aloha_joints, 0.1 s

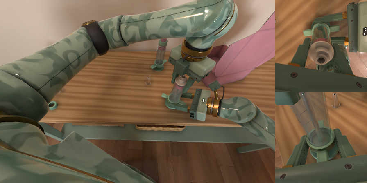R joints 65 38 -75 104 -79 39 -67, 468 23 31, 0 92 -38, 100 0 -1, 49. L joints 94 16 -71 101 135 -135 -72, 470 27 127, 0 -3 -100, -42 -91 2, 41. Torso joints 232. Base. Head 29 54. Camera 177 35 436, 51 28 -81, 48 -88 0
[1.632, 0.277, -1.235, 1.756, 2.357, -2.364, -1.253, 0.37, 1.135, 0.664, -1.302, 1.809, -1.385, 0.689, -1.164, 0.45, 0.232, 0.000, 0.000, 0.000, 0.499, 0.948]

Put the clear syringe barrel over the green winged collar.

[1.597, 0.262, -1.191, 1.756, 2.369, -2.422, -1.720, 0.28, 1.135, 0.662, -1.305, 1.813, -1.391, 0.685, -1.169, 0.36, 0.232, 0.000, 0.000, 0.000, 0.497, 0.947]
